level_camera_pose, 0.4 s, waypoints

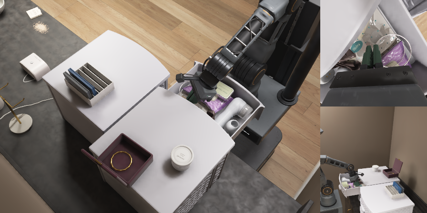R 115 1038 709, -41 91 -7, -26 -4 97, 5. Camera 1287, 0 84 55, 100 1 0
R529760427459591493474496597005

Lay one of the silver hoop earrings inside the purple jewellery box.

R530752427464593495474495596000
